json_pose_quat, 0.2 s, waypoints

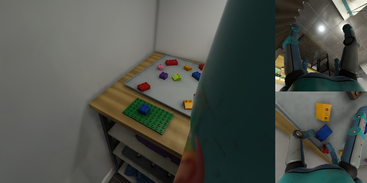R 89 -760 43, 2 -12 -99, 99 11 0, 46, tips 0 -30 123, 95 0 110, 0 29 123, -95 0 110. L 98 518 185, 0 0 -100, 0 -100 0, 126, tips 0 73 123, 73 0 123, 0 -73 123, -73 0 123. Base. Head -58 40. Camera 120 -72 373, 41 -65 -64, -85 -53 0
{"right": {"position": [0.089, -0.760, 0.043], "rotation": [0.047, 0.665, 0.744, -0.040], "gripper": 0.046, "thumb": [0.000, -0.030, 0.123], "index": [0.095, 0.000, 0.110], "middle": [0.000, 0.029, 0.123], "ring": [-0.095, 0.000, 0.110]}, "left": {"position": [0.098, 0.518, 0.185], "rotation": [0.001, -1.000, 0.000, 0.000], "gripper": 0.126, "thumb": [0.000, 0.073, 0.123], "index": [0.073, 0.000, 0.123], "middle": [0.000, -0.073, 0.123], "ring": [-0.073, 0.000, 0.123]}, "base": [0.000, 0.000, 0.000], "head": [-1.011, 0.697]}

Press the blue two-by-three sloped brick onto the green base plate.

{"right": {"position": [0.090, -0.760, 0.024], "rotation": [0.048, 0.667, 0.742, -0.037], "index": [0.097, 0.000, 0.109], "ring": [-0.097, 0.000, 0.109]}, "left": {"position": [0.098, 0.517, 0.185]}}
